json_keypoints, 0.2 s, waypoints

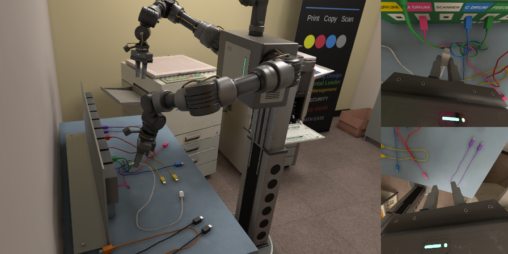R 481 -319 352, 7 4 -100, 50 -87 0, 32. L 602 106 115, 32 -8 -94, -25 -97 0, 17. Base. Camera 827 1155 789, -36 -83 -43, -93 37 6
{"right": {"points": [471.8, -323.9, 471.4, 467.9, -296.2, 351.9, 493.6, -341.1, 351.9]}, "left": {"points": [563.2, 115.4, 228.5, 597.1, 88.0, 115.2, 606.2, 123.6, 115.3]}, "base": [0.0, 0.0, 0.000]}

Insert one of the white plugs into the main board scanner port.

{"right": {"points": [472.1, -323.8, 471.5, 468.2, -296.1, 351.9, 493.9, -341.0, 351.9]}, "left": {"points": [585.6, 94.8, 188.0, 632.6, 83.0, 77.8, 633.5, 103.0, 77.9]}, "base": [-0.2, 0.0, 0.000]}
